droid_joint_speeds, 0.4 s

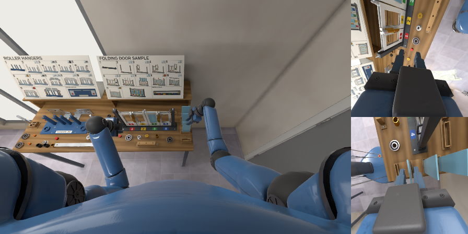R joints -3 18 79 27 -95 -85, 547 -90 179, -1 46 -89, 100 1 0, 24. L joints 22 -4 130 9 -104 -108, 434 324 294, 39 0 -92, -92 -1 -39, 30. Torso joints 845. Base. Head 0 58. Camera 99 0 956, 53 0 -85, 0 -100 0

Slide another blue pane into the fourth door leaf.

[0.00, 0.00, 0.01, 0.00, 0.00, 0.00, 1.00, 0.00, 0.00, 0.00, 0.00, 0.00, 0.00, 0.68, 0.000, 0.000, 0.000, 0.000, 0.00, 0.00]
